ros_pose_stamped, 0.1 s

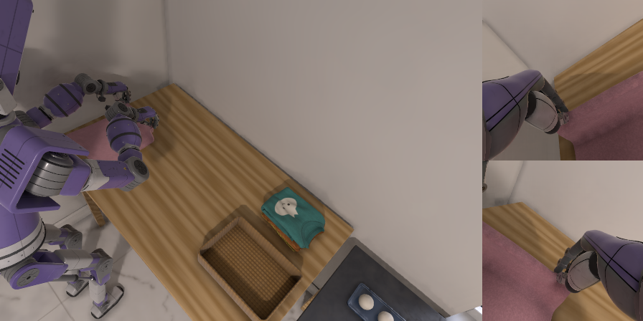R 576 24 860, 22 -5 -97, 96 -13 23, 0, tips 15 47 121, 23 57 126, 4 56 125, -12 50 122. L 613 213 859, 22 -4 -97, -96 14 -22, 0, tips 15 -45 121, 18 -58 126, 3 -55 124, -13 -51 121. Base. Camera -110 -754 1888, 58 25 -77, 54 -83 13
right_pose: {position: {x: 0.5763, y: 0.0237, z: 0.8601}, orientation: {x: 0.750, y: 0.652, z: 0.070, w: 0.091}}
right_gripper: {position: 0.0000}
right_thumb: {thumb_x: 0.0153, thumb_y: 0.0466, thumb_z: 0.1214}
right_index: {index_x: 0.0233, index_y: 0.0572, index_z: 0.1261}
right_middle: {middle_x: 0.0041, middle_y: 0.0565, middle_z: 0.1255}
right_ring: {ring_x: -0.0124, ring_y: 0.0500, ring_z: 0.1217}
left_pose: {position: {x: 0.6131, y: 0.2126, z: 0.8590}, orientation: {x: -0.649, y: 0.752, z: -0.088, w: 0.069}}
left_gripper: {position: 0.0000}
left_thumb: {thumb_x: 0.0150, thumb_y: -0.0454, thumb_z: 0.1210}
left_index: {index_x: 0.0181, index_y: -0.0582, index_z: 0.1255}
left_middle: {middle_x: 0.0030, middle_y: -0.0550, middle_z: 0.1237}
left_ring: {ring_x: -0.0129, ring_y: -0.0511, ring_z: 0.1214}
base: {forward: 0.0000, left: 0.0000, turn_left: 0.000}

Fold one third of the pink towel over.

right_pose: {position: {x: 0.5604, y: 0.0256, z: 0.8599}, orientation: {x: 0.746, y: 0.648, z: 0.093, w: 0.119}}
right_thumb: {thumb_x: 0.0192, thumb_y: 0.0722, thumb_z: 0.1071}
right_index: {index_x: 0.0191, index_y: 0.0336, index_z: 0.1150}
right_middle: {middle_x: 0.0049, middle_y: 0.0456, middle_z: 0.1197}
right_ring: {ring_x: -0.0124, ring_y: 0.0498, ring_z: 0.1217}
left_pose: {position: {x: 0.5980, y: 0.2176, z: 0.8595}, orientation: {x: -0.646, y: 0.749, z: -0.117, w: 0.091}}
left_thumb: {thumb_x: 0.0198, thumb_y: -0.0701, thumb_z: 0.1071}
left_index: {index_x: 0.0198, index_y: -0.0363, index_z: 0.1161}
left_middle: {middle_x: 0.0045, middle_y: -0.0472, middle_z: 0.1199}
left_ring: {ring_x: -0.0129, ring_y: -0.0515, ring_z: 0.1214}
base: {forward: 0.0000, left: -0.0002, turn_left: 0.000}
